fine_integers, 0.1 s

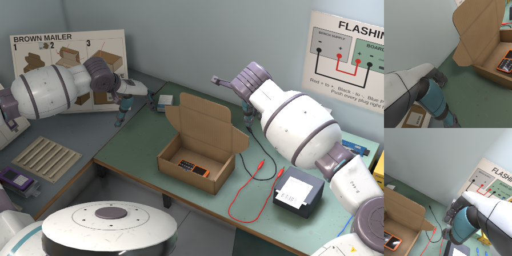R 793 33 291, -1 10 -99, 100 6 -1, 20, tips 21 38 153, 30 78 154, 6 78 154. L 763 467 121, -1 10 -99, -96 28 4, 119, tips 21 12 152, 30 -127 155, 6 -128 155. Base. Camera -203 -472 1306, 59 43 -69, 56 -83 -4
79290,3268,29091,-21034,-22241,-1025,1983,2147,3798,15320,2957,7821,15427,592,7822,15435,76324,46677,12057,-18517,24718,1358,11900,2083,1221,15225,2967,-12675,15454,602,-12770,15498,0,0,0

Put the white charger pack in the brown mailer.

79320,3299,29037,-21023,-22235,-1026,1957,2161,3815,15336,2954,7829,15425,594,7844,15444,80894,47113,11424,-20427,22806,1582,11844,2099,1233,15258,2967,-12829,15469,604,-12784,15498,16,-17,2
